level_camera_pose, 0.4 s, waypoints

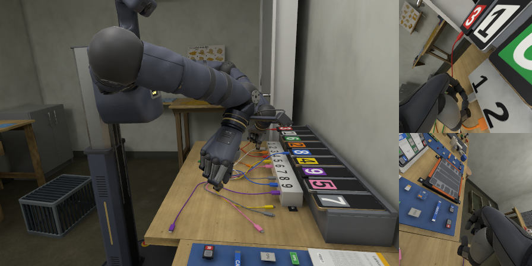R 36 284 528, -17 98 8, -47 0 -88, 6, tips 17 32 106, 18 62 108, 6 44 74, -10 40 66, -21 39 59. L 245 410 1102, -21 98 2, -11 0 -99, 0, tips 16 -39 107, 19 -52 109, 6 -45 63, -10 -43 56, -22 -42 51. Base. Camera 432, -1 28 96, 100 5 0
R509571382483598508453500412006t500500500i500500500m500500500r500500500l500500500 L561603526479598502489500401000t500500500i500500500m500500500r500500500l500500500 B500500500

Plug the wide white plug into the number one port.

R509571382483598509453500412006t500499500m500500499r500501499l500500499 L560602525480598502489499401000t505476482i506523480m500500498 B500500499
